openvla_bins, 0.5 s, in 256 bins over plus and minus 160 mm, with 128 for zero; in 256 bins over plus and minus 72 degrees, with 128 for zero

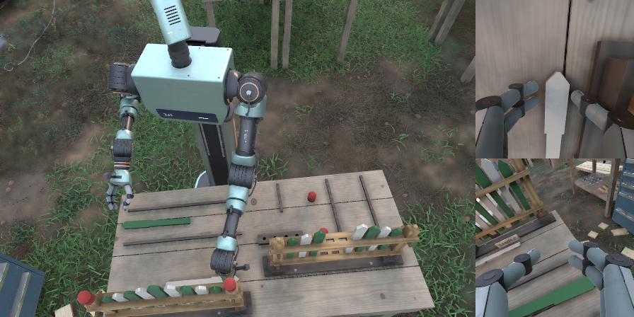R -477 192 1278, -4 100 -9, -92 -1 39, 38, tips 0 -28 145, 12 27 146, -12 26 146. L -28 471 1256, 9 55 83, 7 83 -56, 44, tips 0 31 146, 12 -30 146, -12 -30 146. Base. Camera 1323, -8 -56 -82

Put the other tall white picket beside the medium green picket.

128 128 128 128 128 128 76 128 128 128 128 128 128 128 128 128 128 132 134 128 128 128 90 128 128 128 128 128 128 128 128 128 128 128 128
